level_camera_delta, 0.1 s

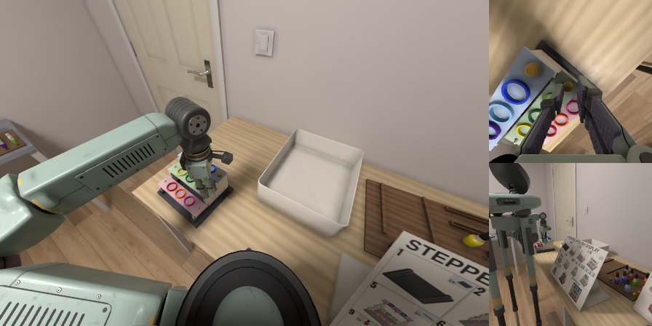R -116 425 297, -1 100 1, 6 1 -100, 21. Base. Camera 1347, 0 73 69, 100 0 0

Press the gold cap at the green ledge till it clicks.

R499500499500500500500 B500500500
